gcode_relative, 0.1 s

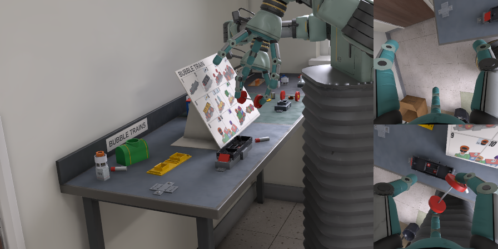R 405 -36 183, 32 17 -93, -65 -67 -35, 83, tips 0 -48 147, 44 24 147, -44 24 147. L 458 302 331, 46 9 -89, -16 -97 -18, 142, tips 0 82 147, 71 -41 147, -71 -41 147. Base. Camera 642 1478 566, -3 -96 -29, -100 5 -7

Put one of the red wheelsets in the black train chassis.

T1 G91 G1 X14.0 Y20.6 Z-8.9 A2.3 B0.4 C3.3 S67.9
